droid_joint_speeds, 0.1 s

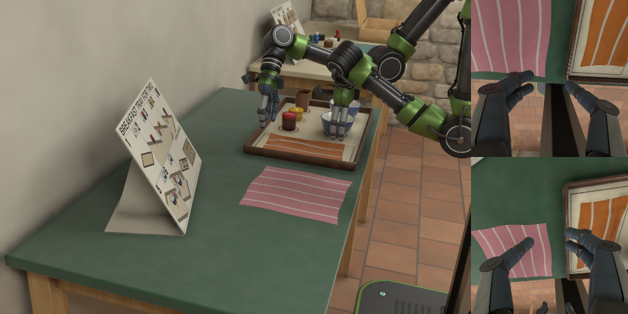R joints -26 27 81 35 -87 123, 573 87 145, 0 0 -100, -4 -100 0, 48, tips 0 -33 145, 12 32 146, -12 32 146. L joints -11 -12 130 41 -106 116, 353 96 145, 0 0 -100, -4 -100 0, 49, tips 0 33 145, 12 -32 146, -12 -32 146. Torso joints 670. Base. Camera 201 1553 696, 28 -87 -41, -95 -32 4

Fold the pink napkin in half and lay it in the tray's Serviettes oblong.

[0.00, 0.00, 0.00, 0.00, 0.00, 0.00, 0.62, 0.000, 0.000, 0.000, 0.000, 0.000, 0.000, 0.000, 0.000, 0.000, 0.00, 0.00, 0.00, 0.00, 0.00, 0.00, 0.62, 0.000, 0.000, 0.000, 0.000, 0.000, 0.000, 0.000, 0.000, 0.000, 0.000, -0.062, 0.253, 0.01]
